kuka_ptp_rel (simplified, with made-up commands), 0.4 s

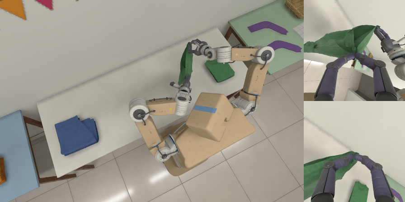R joints 137 32 -107 109 -69 -12 -138, 538 -212 508, 82 6 -58, 35 -84 41, 0, tips 0 -10 144, 0 7 144. L joints 136 9 -79 125 -67 -9 -10, 329 -64 508, 58 -58 -58, 35 -47 81, 0, tips 0 9 144, 0 -6 143. Torso joints 567. Base. Camera -19 331 1512, 30 -13 -94, -45 -89 -2

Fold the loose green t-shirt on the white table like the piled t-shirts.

SET_base({forward 0.0, left -0.1, turn_left 9.43})
